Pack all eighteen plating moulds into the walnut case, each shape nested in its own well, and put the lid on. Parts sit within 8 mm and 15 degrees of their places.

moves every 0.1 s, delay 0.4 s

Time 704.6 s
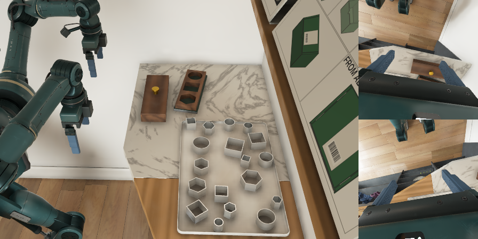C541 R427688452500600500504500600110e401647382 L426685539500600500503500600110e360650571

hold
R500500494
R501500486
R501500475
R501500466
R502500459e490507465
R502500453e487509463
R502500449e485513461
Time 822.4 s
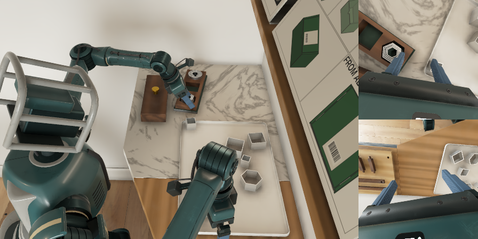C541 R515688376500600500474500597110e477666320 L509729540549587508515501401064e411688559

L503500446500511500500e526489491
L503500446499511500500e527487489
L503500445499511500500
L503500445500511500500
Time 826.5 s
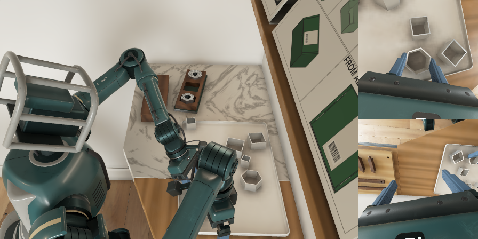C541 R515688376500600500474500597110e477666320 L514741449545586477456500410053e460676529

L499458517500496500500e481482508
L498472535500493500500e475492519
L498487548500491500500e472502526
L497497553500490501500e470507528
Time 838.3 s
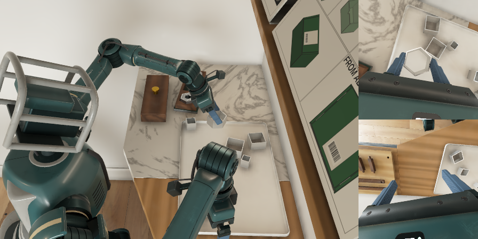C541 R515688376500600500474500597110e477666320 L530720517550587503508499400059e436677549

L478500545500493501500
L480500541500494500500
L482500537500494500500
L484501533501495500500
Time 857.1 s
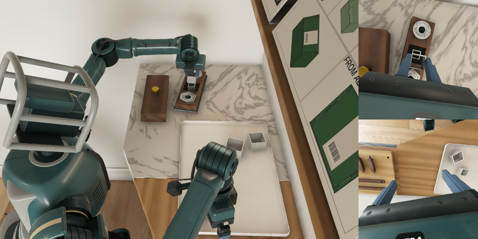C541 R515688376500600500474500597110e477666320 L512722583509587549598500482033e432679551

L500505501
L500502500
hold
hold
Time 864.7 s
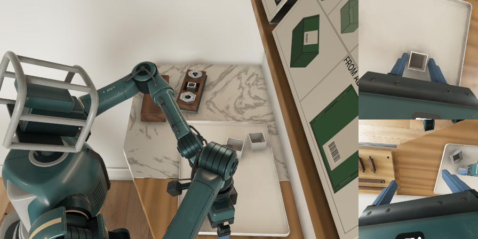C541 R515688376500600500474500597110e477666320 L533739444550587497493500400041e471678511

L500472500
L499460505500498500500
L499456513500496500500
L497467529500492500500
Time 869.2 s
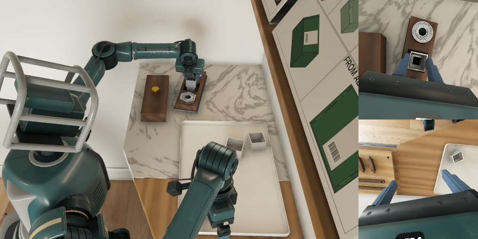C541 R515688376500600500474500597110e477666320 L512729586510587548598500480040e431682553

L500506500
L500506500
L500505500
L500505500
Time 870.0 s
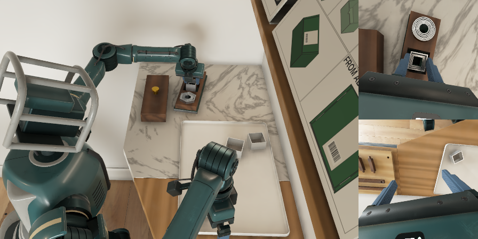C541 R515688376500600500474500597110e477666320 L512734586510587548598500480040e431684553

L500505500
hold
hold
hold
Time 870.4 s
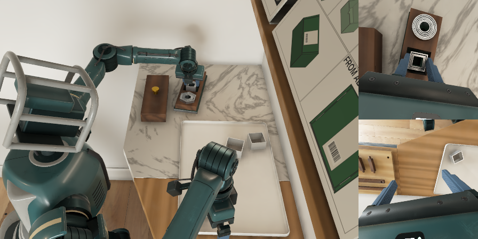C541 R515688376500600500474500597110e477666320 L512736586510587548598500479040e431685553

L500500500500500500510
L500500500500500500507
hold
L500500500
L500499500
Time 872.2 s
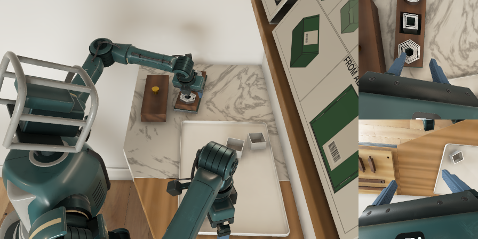C541 R515688376500600500474500597110e477666320 L512728551519587546593499462058e431678551

L501500444500508500500e523489482
L500500444500508501500e524490480
L500500444499508501500e525491478
L501500443499508500500e526491475
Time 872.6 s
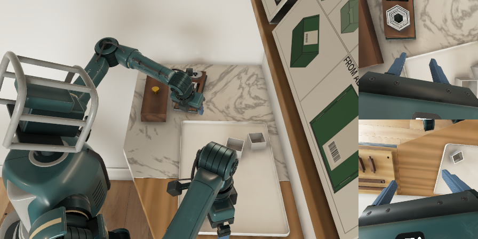C541 R515688376500600500474500597110e477666320 L512729526525587544587500451058e439674546

L501500443500509500500e527492472
L501500444500509500500e526493469
L501500444500508500500e525494467
L501500444499508500500e524495464
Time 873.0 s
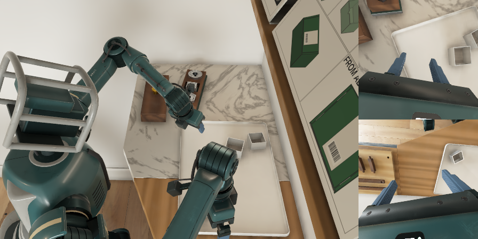C541 R515688376500600500474500597110e477666320 L512728502529587540581500441058e450670536

L501500443499508500500e523496462
L501500444500508500500e521498460
L501501444500509500500e519499459
L501500444499509500500e516500458
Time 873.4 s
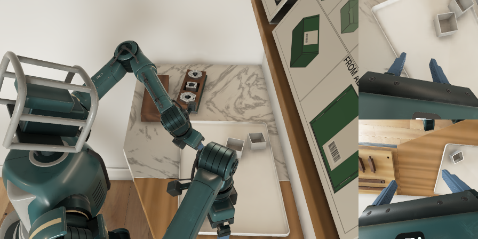C541 R515688376500600500474500597110e477666320 L512728477534586537573500432058e461667521

L501500443499508500500e514500456
L500503448500507500500
L501507454500507499500
L501512469499505499500
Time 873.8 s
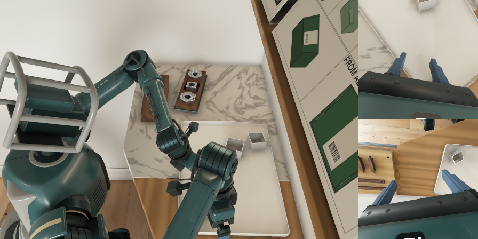C541 R515688376500600500474500597110e477666320 L512729452539587532564500423058e469666503

L500516483499503500500
L500512493
hold
hold
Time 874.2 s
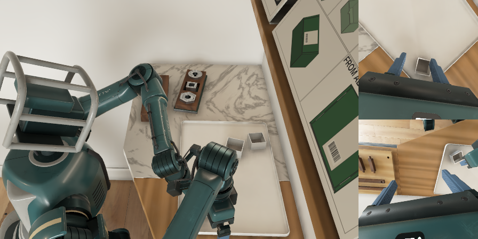C541 R515688376500600500474500597110e477666320 L512731431542586528555500417058e473669487

hold
L502506500
L504511499501499500500
L503512499
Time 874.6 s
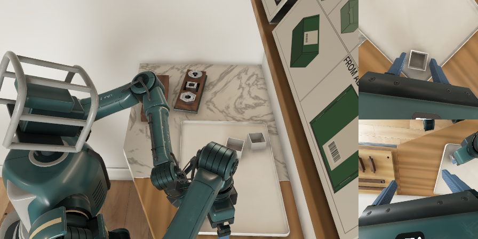C541 R515688376500600500474500597110e477666320 L512734428542587527554500416058e474670485

L501509500500499500500
hold
L500501500
hold
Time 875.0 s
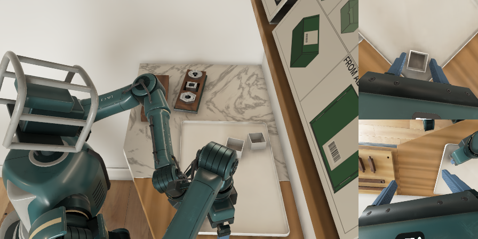C541 R515688376500600500474500597110e477666320 L513738428542586528555500416058e475672484

L500500500500500500480
hold
hold
hold
hold
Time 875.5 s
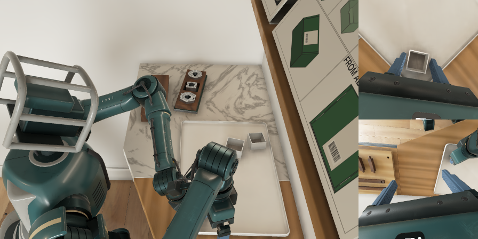C541 R515688376500600500474500597110e477666320 L513739428542587528555500417057e475673484

hold
L500492500
L500478500
L500464504e491481505
L500455510500499500500e488477510
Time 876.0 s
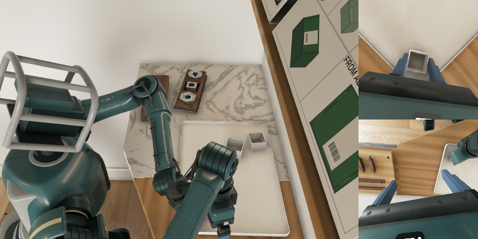C541 R515688376500600500474500597110e477666320 L513739428542587528555500417046e475673484

L500461524500497500500e488481520
L499479541500494500500
L499493552500492500500
L499499556501492500500
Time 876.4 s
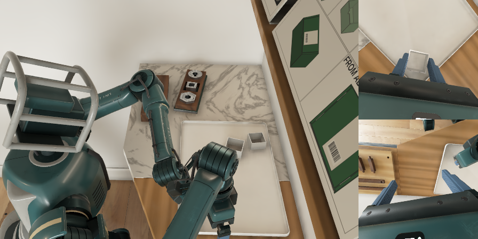C541 R515688376500600500474500597110e477666320 L513725430542587528556500417046e472666487

L499500556501492500500e485499542
L499500556500492501500e483500540
L499500556500492501500e481502540
L499501556501492500500e480505538
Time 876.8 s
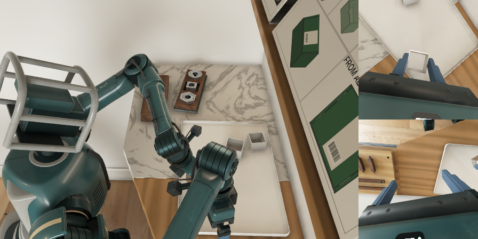C541 R515688376500600500474500597110e477666320 L513720450539587532564500423046e467664504

L499500555501492500500e478506535
L499500555500492500500e476506534
L498500555500492500500
L499499555500492500500
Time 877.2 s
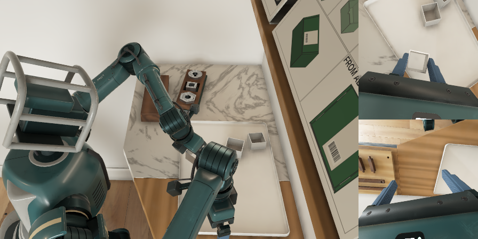C541 R515688376500600500474500597110e477666320 L513720475535587536572500431046e459665521

L499500555501492500500
L499500556501492500500
L499500555500492500500e476507520
L499500555500492500500
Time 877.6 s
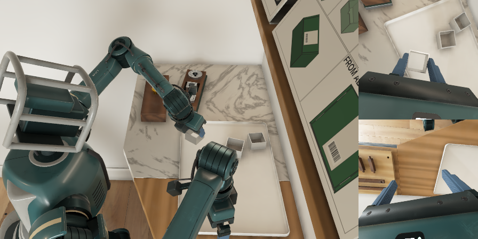C541 R514688376500600500474500597110e477666320 L512720499530587540580500440046e449668536

L499499555501492500500
L499499555501492500500
L499500556500492499500
L499500556500492499500e485506509
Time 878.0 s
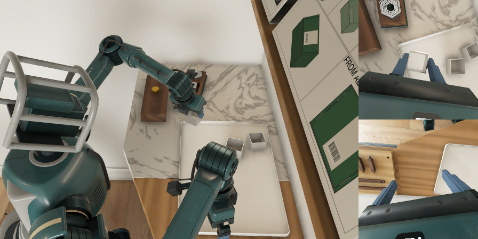C541 R515688376500600500474500597110e477666320 L512720523525587543587500450046e439672545

L499500554500492500500
L500499552501492500500
L500500549501493500500
L499500545501494500500
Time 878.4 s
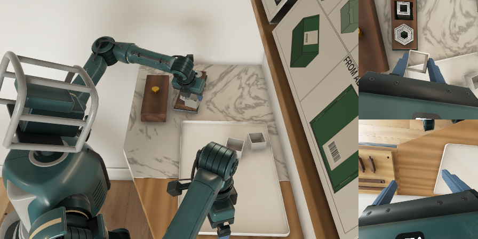C541 R515688376500600500474500597110e477666320 L512720548519587546592500461046e432677551

L499499541501494499500
L499500536500495499500e501501500
L500504530500496500500e502501499
L500508524501497500500e503503500
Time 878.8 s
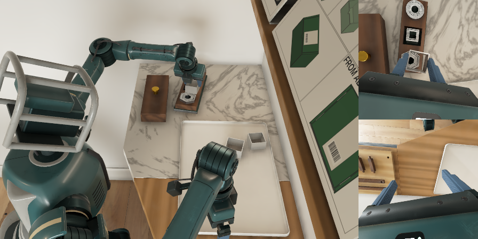C541 R515688376500600500474500597110e477666320 L512720569514587548596501471046e430679552

L500511518501497500500
L499513512
L500512505
L500510502
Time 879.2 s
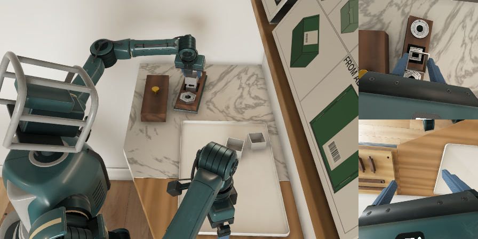C541 R515688376500600500474500597110e477666320 L512722582511587549597500478046e431680552

L500506501
hold
hold
hold
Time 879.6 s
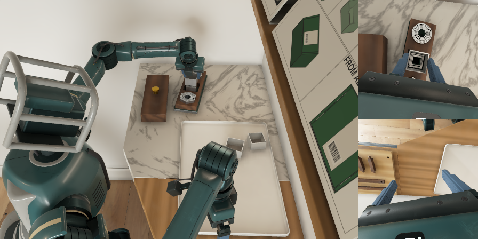C541 R515688376500600500474500597110e477666320 L512727586510586549598501479046e431682553

L500501499
L501502499
L501504500500499500500
L500505500
L500505500
L500505500
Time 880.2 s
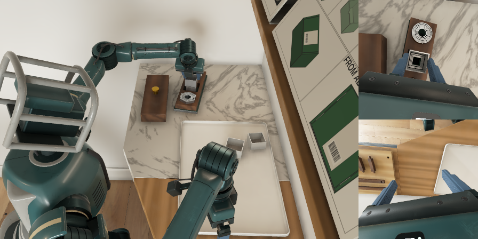C541 R515688376500600500474500597110e477666320 L512728586510586549598500479046e431683553

L500506499
L499506499
L500506500
L500506500
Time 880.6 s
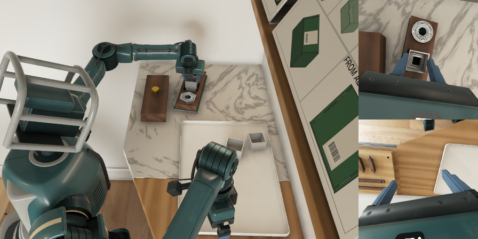C541 R515688376500600500474500597110e477666320 L512730586510586549598500480046e431684553

L500506500
L500505500
L500505500
L500505500
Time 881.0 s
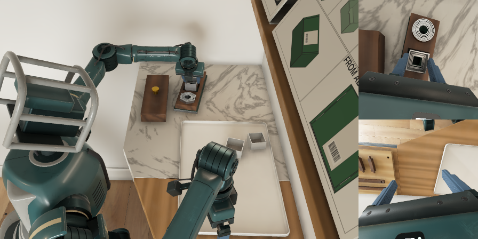C541 R515688376500600500474500597110e477666320 L512732586510586549598500480046e431685553

L500506500
L500506500
L500505500
hold
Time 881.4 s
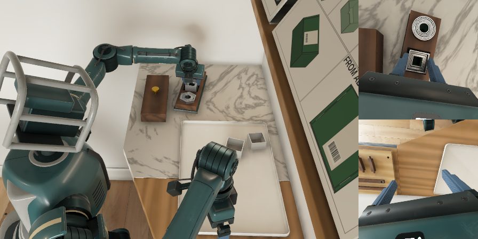C541 R515688376500600500474500597110e477666320 L512735586510586549598500480046e431686554

hold
hold
L500500500499500500510
L500500500500500500508
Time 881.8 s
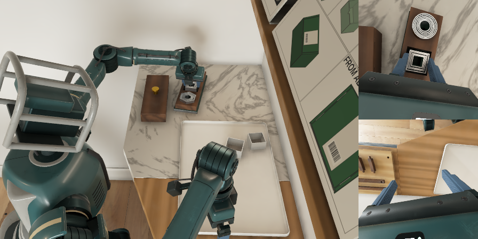C541 R515688376500600500474500597110e477666320 L512737586510586549598501480046e431686554

hold
hold
L500495500
L500485500
L505478494500503500510
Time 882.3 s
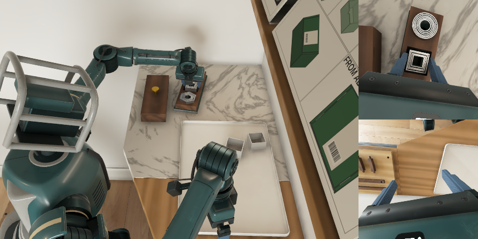C541 R515688376500600500474500597110e477666320 L512737586510586549598500480054e431686554

L515480481500509500500e505489495
L525487468500515500500e510490493
L530494461499517500500e513494492
L531499460499518500500e515497492
